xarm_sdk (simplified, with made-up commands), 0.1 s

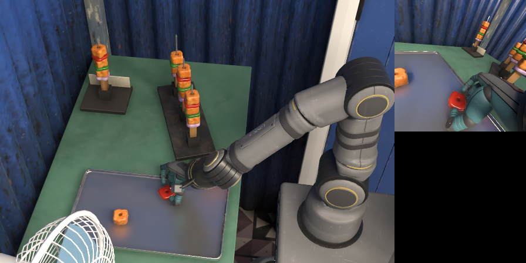R 436 15 787, 35 20 -91, 50 -86 0, 25, tips 13 13 90, 13 65 92, 6 36 62. Base. Camera 260 753 1814, 10 -67 -74, -99 -14 0
arm.set_servo_cartesian([436.4, 15.3, 787.1, -180.0, -23.9, 30.2])
arm.set_gripper_position(268)
arm.move_thumb(13.0, 13.0, 90.5)
arm.move_index(13.4, 65.4, 91.6)
arm.move_middle(5.5, 36.4, 62.3)
base.move(0.0, 0.0, 0.0)

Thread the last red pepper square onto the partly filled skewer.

arm.set_servo_cartesian([437.2, 15.8, 780.3, -180.0, -24.0, 30.3])
arm.set_gripper_position(201)
arm.move_thumb(13.2, 17.1, 90.5)
arm.move_index(13.9, 60.4, 91.6)
arm.move_middle(5.5, 36.4, 62.4)
base.move(0.1, 0.0, 0.0)
